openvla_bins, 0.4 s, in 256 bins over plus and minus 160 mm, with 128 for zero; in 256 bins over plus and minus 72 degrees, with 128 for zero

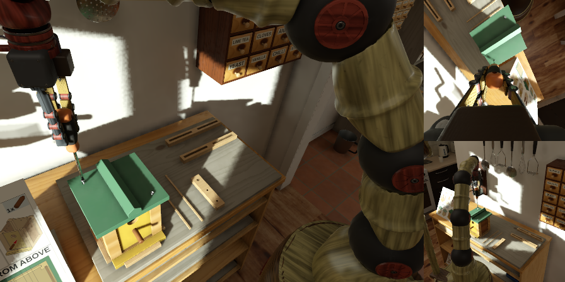R -296 -22 543, -10 74 67, 17 67 -72, 30. Base. Camera 739, 10 -73 -67

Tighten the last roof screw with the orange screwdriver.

129 126 128 127 131 131 0 128 128 128
